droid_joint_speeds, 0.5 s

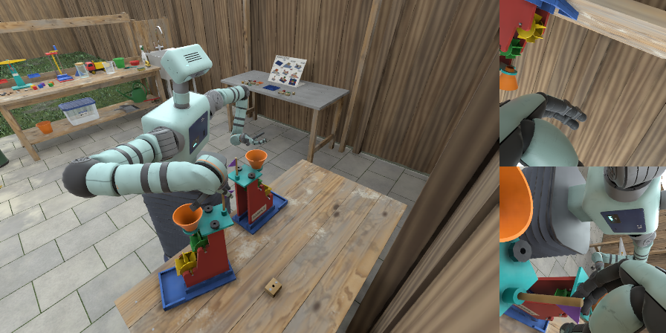R joints 114 114 -100 112 -59 99 25, 365 -336 379, 37 31 -88, -65 76 0, 21, tips 13 22 104, 20 56 105, 6 56 106. L joints 42 84 -121 114 -55 -129 96, 317 397 170, 87 31 37, -34 94 1, 75, tips 13 4 104, 20 -83 106, 5 -83 106. Torso joints 215. Base. Camera 584 -834 867, -23 78 -59, 96 26 -3

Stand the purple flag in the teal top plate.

[0.00, 0.00, 0.00, 0.01, 0.00, -0.01, 0.00, 0.86, 0.000, 0.011, 0.000, 0.000, -0.008, 0.000, 0.000, -0.012, -0.002, 0.00, 0.00, 0.00, 0.00, 0.00, 0.00, 0.00, 0.07, 0.000, 0.000, 0.000, 0.000, 0.000, 0.000, 0.000, 0.000, 0.000, 0.000, 0.000, 0.000, 0.000]
